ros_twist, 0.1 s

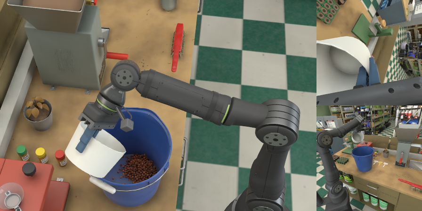R 347 449 1359, -14 76 -64, -11 63 77, 2. Camera -215 653 2401, 43 -35 -83, -61 -79 2

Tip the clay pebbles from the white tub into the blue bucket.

twist: {linear: {x: -0.016, y: 0.073, z: -0.066}, angular: {x: -1.02, y: -0.19, z: 0.02}}
gripper: {position: 0.000}
